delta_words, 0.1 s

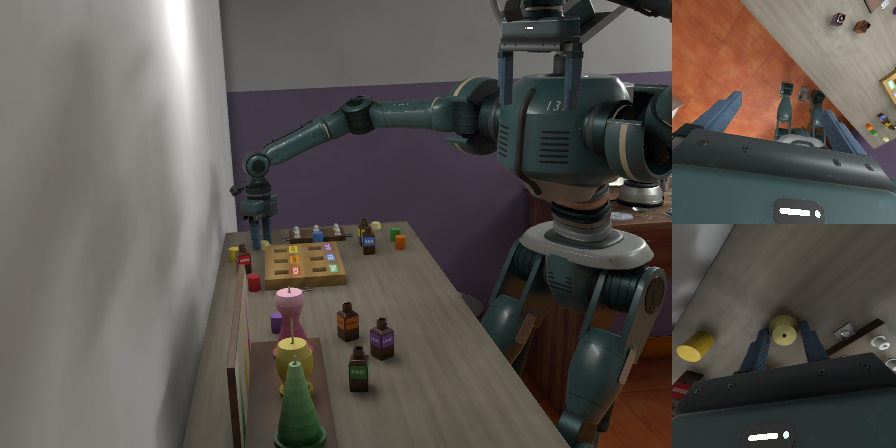R -215 539 1752, 1 100 0, 43 0 90, 43. L 305 120 1085, 0 100 0, -59 0 81, 110. Base. Camera 554, -1 27 96, 100 4 0

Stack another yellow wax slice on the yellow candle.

R right 0 tipaway 0 close 3 L right 0 B500500500
